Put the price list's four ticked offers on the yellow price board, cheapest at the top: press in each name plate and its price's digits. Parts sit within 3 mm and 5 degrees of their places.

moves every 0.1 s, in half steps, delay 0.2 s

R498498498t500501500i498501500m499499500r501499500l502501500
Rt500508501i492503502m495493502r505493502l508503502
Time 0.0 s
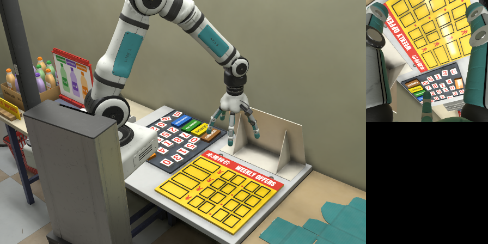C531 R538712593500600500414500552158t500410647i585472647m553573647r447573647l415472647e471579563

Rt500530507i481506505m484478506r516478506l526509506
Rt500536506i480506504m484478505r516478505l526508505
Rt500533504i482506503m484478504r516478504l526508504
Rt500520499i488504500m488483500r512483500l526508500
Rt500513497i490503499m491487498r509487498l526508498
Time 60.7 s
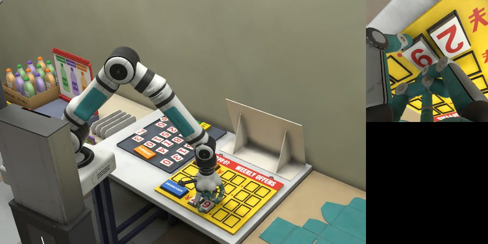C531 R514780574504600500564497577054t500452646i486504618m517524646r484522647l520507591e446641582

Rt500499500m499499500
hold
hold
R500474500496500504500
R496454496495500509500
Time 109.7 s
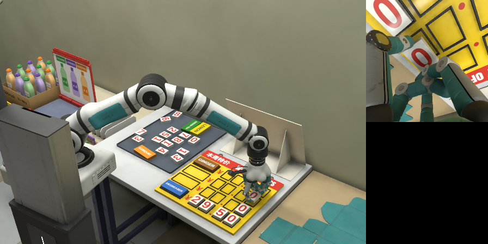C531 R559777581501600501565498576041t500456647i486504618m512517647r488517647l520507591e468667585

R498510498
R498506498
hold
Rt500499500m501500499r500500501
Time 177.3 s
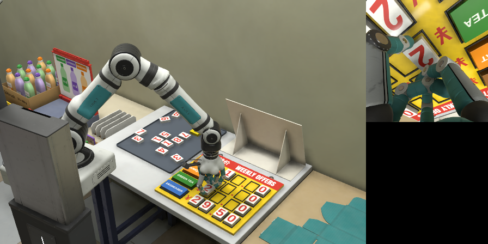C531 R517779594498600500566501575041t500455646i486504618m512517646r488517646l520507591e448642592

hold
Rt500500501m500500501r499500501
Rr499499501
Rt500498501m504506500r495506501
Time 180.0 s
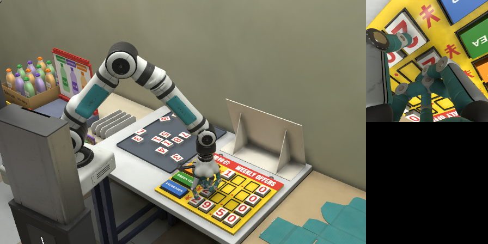C531 R511778589498600496566504575048t500451647i486504618m516517643r485517644l520507591e446640590

R491474495t500503499m493513505r502514505
R496474498t500501500m495515504r501516505
R498482502t500499501m501502501r500503501
Rm505495499r498494499
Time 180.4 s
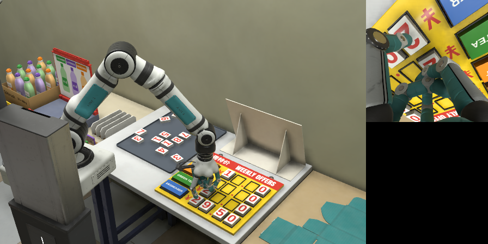C531 R511775588496600496566506575058t500453646i486504618m510529649r486529649l520507591e443638590

Rt500499500m505491498r499490497
R496498502m503493498
R484496524500510500500
R469494552500522498500r500498499
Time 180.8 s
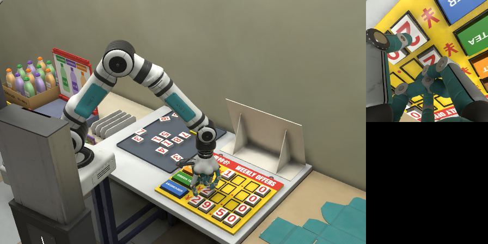C531 R511774588496600496566506575054t500451647i486504618m515524648r485524648l520507591e443638590

R454494577500536496500
R445496592500548496500
R438498603500560498500
R435498609502568496500
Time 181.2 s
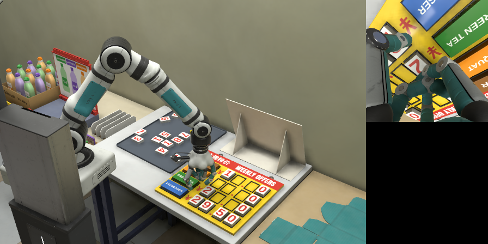C531 R502774603497600496583505556052t500451646i486504618m515522647r485522647l520507591e437635596

R435498609502572496500
R437498605502574496500
R437498607502574498500
R435498609504574498500
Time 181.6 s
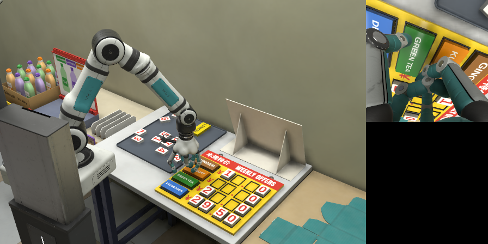C531 R491773624498600497599502514052t500451646i486504618m515522647r485522647l520507591e430632605

R435498607504570498500
R438498603504564498500
R447500590504552500500
R456504575502540500500
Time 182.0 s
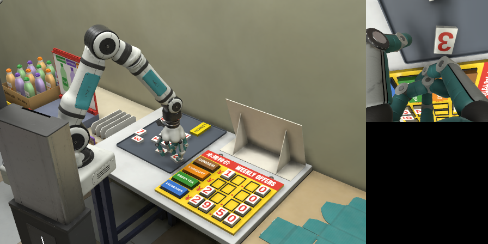C531 R477773647499600498593500463052t500451646i486504618m515522647r485522647l520507591e424631614

R469514553502526500500
R479522534502516500500
R492516515
R498506502
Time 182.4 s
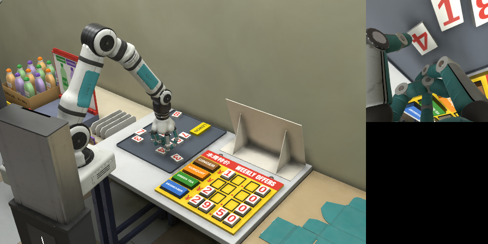C531 R469776663500600499579499439052t500451646i486504618m515522647r485522647l520507591e423633620

hold
hold
hold
hold
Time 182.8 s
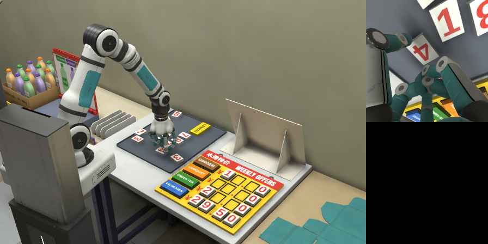C531 R468777663500600500579500438052t500451646i486504618m515522647r485522647l520507591e424634621

hold
R502498498
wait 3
R500510498
R498520498502502500500
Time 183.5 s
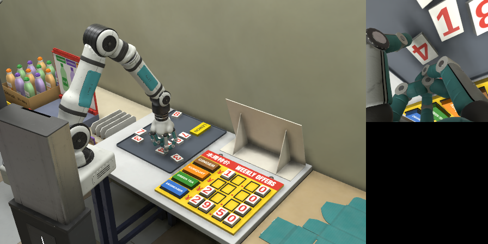C531 R469777663500600500579500438052t500451646i486504618m515522647r485522647l520507591e424634621

R500524498
R500522496500500500500
R500514498
hold
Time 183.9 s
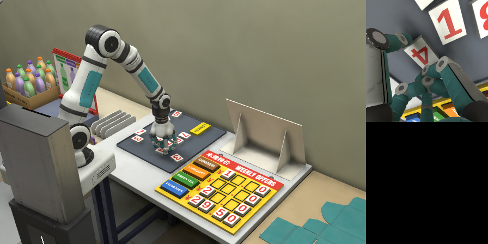C531 R468781663500600500578500438052t500451646i486504618m515522647r485522647l520507591e426636623

hold
hold
Rt500504500m497495499r503495500
hold
Rm497495500
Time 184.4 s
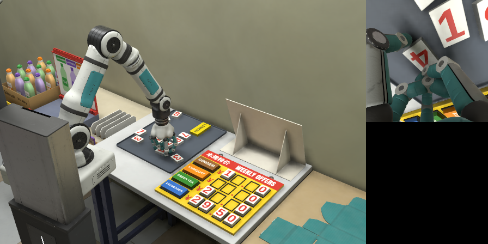C531 R468783663500600500578500438052t500451646i486504618m515522647r485521647l520507591e427636623

hold
Rt500503500m498497500r503496499
Rt500505499m497496499r504495499
Rt500508498m496495498r505494498
Rt500509498m496494497r505494497
Rt500510497m496494496r505493496
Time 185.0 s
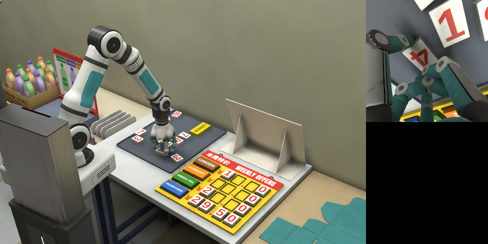C531 R469783663500600500578500438042t500455647i486504618m512517648r488517648l520507591e427636623

Rt500511497m497494495r504493495
hold
hold
R503470492500496500500
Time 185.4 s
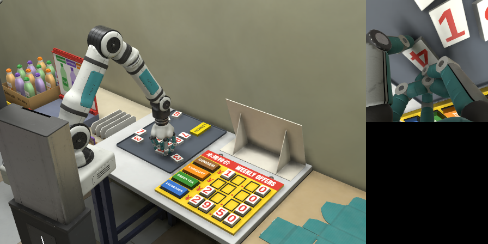C531 R468783663500600500578500438041t500455646i486504618m512517646r489517647l520507591e427636623

R512444483500490500500
R535448452502478500500
R558470423500464500500
R572488404500452500500
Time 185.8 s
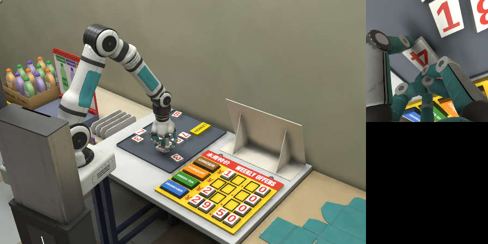C531 R472775659500600501583500445041t500456646i486504617m512517646r489517646l520507591e424632617

R578498397500444500500
R579500395500438498500
R579500395498434498500
R579500393498432498500
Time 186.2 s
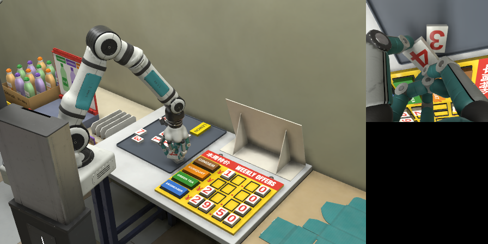C531 R488773638500600501598500481041t500456646i486504617m512517646r489517646l520507591e430632608

R579500393498432498500
R579500395498432498500
R580498397498434498500
R578500399500438498500
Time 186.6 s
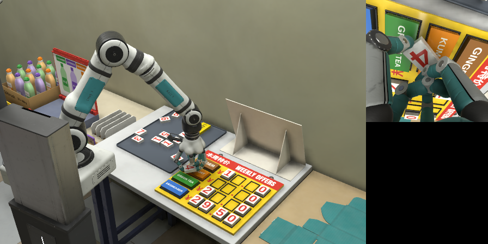C531 R505774615500600501595500531041t500456646i486504617m512517646r489517646l520507591e438635600

R572500402500444498500
R563502413498456498500
R553504428498466498500
R539512450498476498500
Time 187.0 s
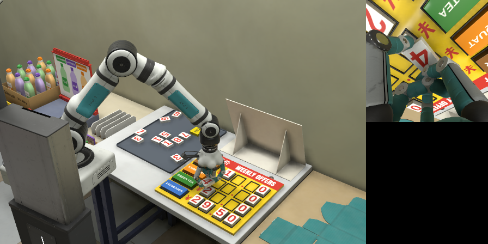C531 R520774594500600501576499565041t500456646i486504617m512517646r489517646l520507591e446641591

R524518465498484500500
R512512483
R504502496500498498500
hold
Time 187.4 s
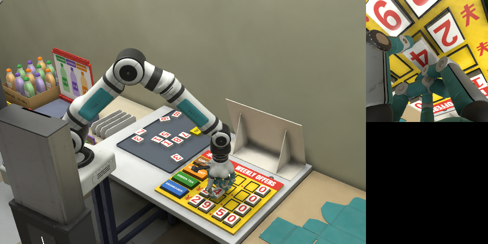C531 R527777586500600500566500575041t500456646i486504617m512517646r489517646l520507591e452645588

hold
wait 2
R496498500
hold
R496498500
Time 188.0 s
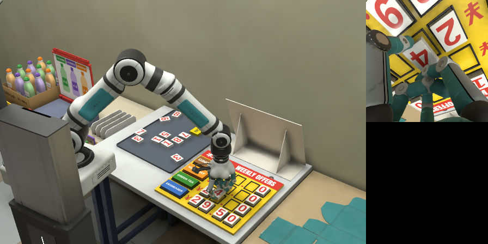C531 R526777586500600501566499575041t500456646i486504617m512517646r489517646l520507591e451645588

hold
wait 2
R496506500496500500500
R496512500494500499500
R496514502
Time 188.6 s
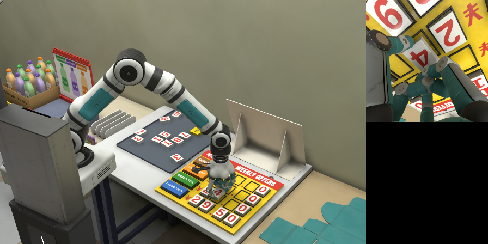C531 R526777586500600500566500575041t500456646i486504617m512517646r489517646l520507591e451645588

R498512500
hold
hold
Rt500499501m501499502r498499501
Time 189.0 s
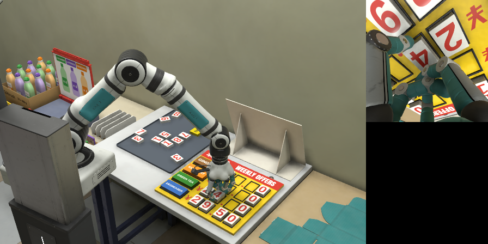C531 R526780586501600498566501575041t500455646i486504617m512517645r489517646l520507591e453646589

Rm501499503r496499502
Rt500494500m505506502r493506501
Rt500494499m508509500r493509499
R498502500t500493498m507509499r495510499
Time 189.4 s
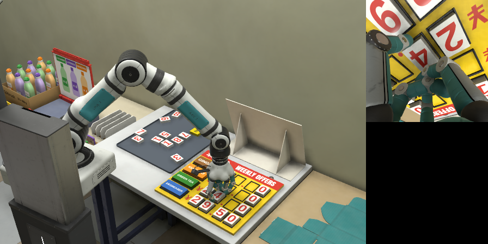C531 R526780586501600498566501575046t500451647i486504617m512517647r485519647l520507591e452646589

Rt500499499m507509498r499504499
Rt500501500m500502499r502499500
Rt500505500m498500499r506497500
Rt500507500m496497500r508495500
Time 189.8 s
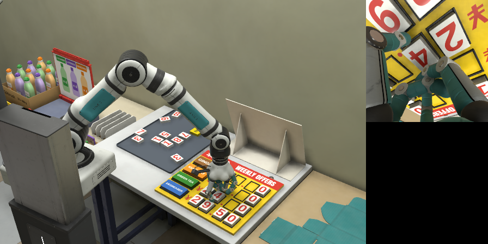C531 R526780586501600498566501575057t500450646i486504617m518525645r483523646l520507591e453646589

Rt500502500m495494500r504497500
Rt500498501m498497501r499499500
Rt500496501m500499501r497501500
hold
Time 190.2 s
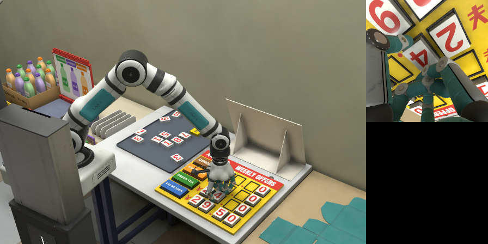C531 R526781586501600498566501575048t500453646i486504617m514521645r488520646l520507591e453646589

Rr498501500
Rt500501500
R498494500t500501500m501500501
R498474500498500502500
R496458496497500506500r499500501
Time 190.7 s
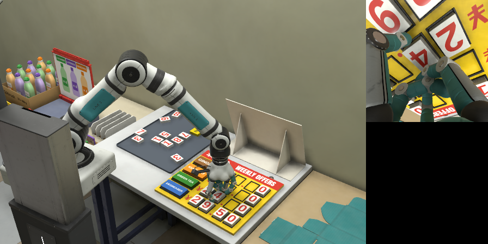C531 R526780586501600498566501575052t500451647i486504617m515522646r485521646l520507591e453646589

R479466474497500506500
R461490454499500506500
R470512463
R489526487500500502500
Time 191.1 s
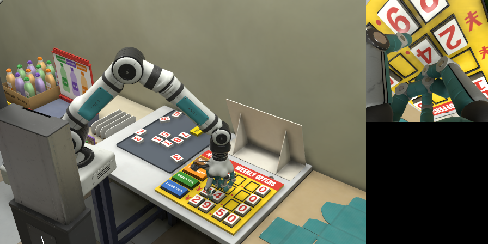C531 R522775582497600496566505575052t500451647i486504617m516522647r484522647l520507591e449643587

R498540500
R496544500
R492544499m498505503r499505503
R492534497m496510505r498511505
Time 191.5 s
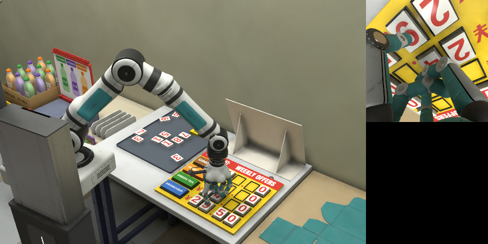C531 R522778581498600497566504575047t500451647i486504617m517517644r485517644l520507591e451645586

R492504497t500501500m492511505r498514506
R491476495t500502499m489513504r499517506
R496474498t500501500m491515503r500518505
R498482500t500499500m501502501r500504501
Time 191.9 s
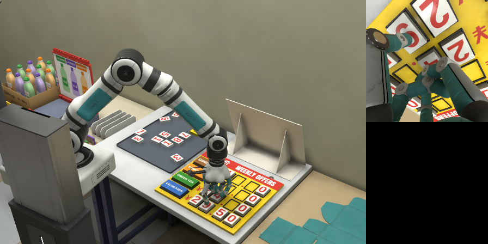C531 R520777580496600497566505575055t500452646i486504617m510526648r484526648l520507591e449644586

Rm507494499r500493498
Rm508491498r500488497
R498498504m505493498
R489496527500508500500
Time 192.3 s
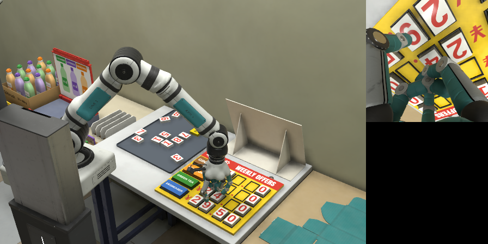C531 R520775580496600496566506575055t500451646i486504617m514523647r484525648l520507591e449643586

R480494554500516498500
R470494580498526498500r500499499
R464496596500536498500
R459498609500546498500
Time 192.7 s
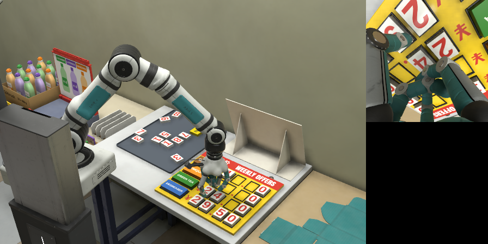C531 R517774590496600496574506567053t500451646i486504617m515522647r484522647l520507591e446641591

R458496613500552496500
R456498615500556496500
R456498615502558496500
R458498617502560498500
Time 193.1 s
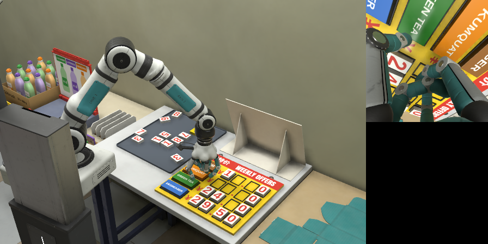C531 R508774618497600496595504530052t500451646i486504617m515522647r484522646l520507591e441638601

R458498615502562498500
R458498615502562498500
R456498615504562498500
R458498615504560498500
